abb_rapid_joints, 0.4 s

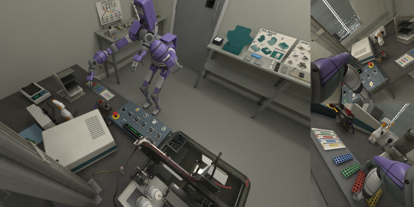R joints 75 37 -43 54 69 -50 -27, 651 -303 782, 1 0 -100, 90 43 1, 68, tips 15 5 125, 24 88 125, 6 88 125, -10 40 62. L joints 112 51 -42 116 71 -110 50, 485 217 1179, 0 0 -100, -100 0 0, 96, tips 15 12 123, 21 -106 124, 4 -106 125, -13 -107 122. Torso joints 418. Base. Camera 1138 894 1855, -52 -38 -77, -64 76 5
T_ROB_R: MoveAbsJ [74.9,37.1,-42.8,54.4,69.4,-50.0,-26.6], vmax, fine, tool0;
T_ROB_R: g_MoveTo 67.9;
T_ROB_R: Set_thumb [15.4,5.1,124.6];
T_ROB_R: Set_index [23.5,87.9,125.5];
T_ROB_R: Set_middle [6.0,88.2,124.9];
T_ROB_R: Set_ring [-9.9,40.2,61.7];
T_ROB_L: MoveAbsJ [111.6,51.3,-42.4,115.6,71.2,-110.5,50.0], vmax, fine, tool0;
T_ROB_L: g_MoveTo 96.0;
T_ROB_L: Set_thumb [15.1,12.0,123.1];
T_ROB_L: Set_index [21.1,-105.7,124.2];
T_ROB_L: Set_middle [4.0,-106.2,125.3];
T_ROB_L: Set_ring [-12.5,-106.9,121.5];
Set_torso [417.8];
Set_base [0.0,0.0,0.0];

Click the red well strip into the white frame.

T_ROB_R: MoveAbsJ [75.6,38.3,-46.5,65.2,61.6,-51.7,-9.6], vmax, fine, tool0;
T_ROB_R: g_MoveTo 52.9;
T_ROB_R: Set_thumb [16.2,23.8,123.5];
T_ROB_R: Set_index [22.7,77.5,125.1];
T_ROB_R: Set_middle [6.0,78.7,123.8];
T_ROB_R: Set_ring [-9.9,40.7,57.8];
T_ROB_L: MoveAbsJ [111.5,51.3,-42.4,115.6,71.2,-110.4,49.9], vmax, fine, tool0;
